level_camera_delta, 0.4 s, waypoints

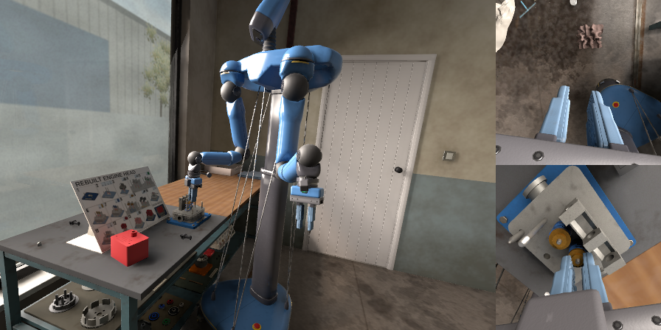R -269 418 1213, -2 100 -1, -69 -1 72, 13. L 207 301 704, 2 98 -18, -85 11 52, 24. Base. Camera 527, 1 17 99, 100 -8 0

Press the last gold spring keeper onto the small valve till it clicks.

R501506501501500497487 L497500499500500498500 B500500500
